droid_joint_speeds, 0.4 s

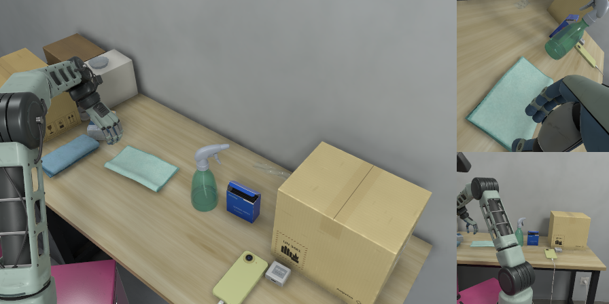R joints -88 32 -2 85 -25 83 132, 380 554 99, -6 6 -100, 78 -62 -8, 30, tips 13 18 105, 17 61 105, 3 61 105, -10 61 102, -23 63 92. Camera 618 -476 976, 9 72 -69, 99 -12 0

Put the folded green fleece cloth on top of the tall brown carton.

[-0.01, 0.08, -0.04, 0.09, -0.10, -0.09, 0.04, 0.62, 0.000, 0.000, 0.000, 0.000, 0.000, 0.000, 0.000, 0.000, 0.000, 0.000, 0.000, 0.000, 0.000, 0.000, 0.000]
